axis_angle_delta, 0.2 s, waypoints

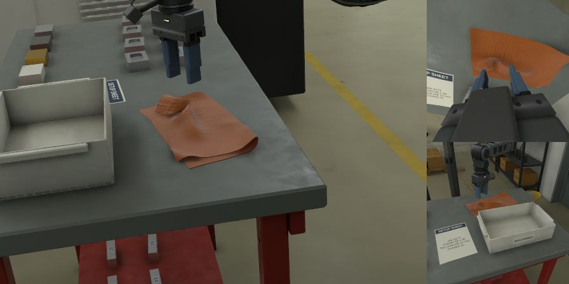R 622 -613 947, -1 0 -100, 19 98 0, 49. Camera 1514 144 1345, -71 -56 -42, -58 81 -8

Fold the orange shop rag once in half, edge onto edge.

position: 0.7 -0.8 -3.3; rotation: -0.03 -0.01 -1.00 14.3; gripper: 4.3
